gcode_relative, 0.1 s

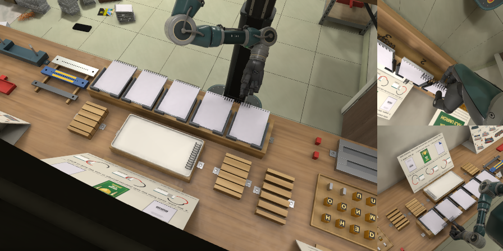R 349 60 90, 100 2 7, 7 4 -100, 12, tips 17 28 106, 17 67 107, 6 43 74, -10 40 66, -22 39 60. Base. Camera 935 83 817, -46 -18 -87, -38 93 1

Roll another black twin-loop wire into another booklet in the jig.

G91 G1 X2.2 Y0.2 Z-2.0 A0.3 B-3.4 C-0.2 S12.0
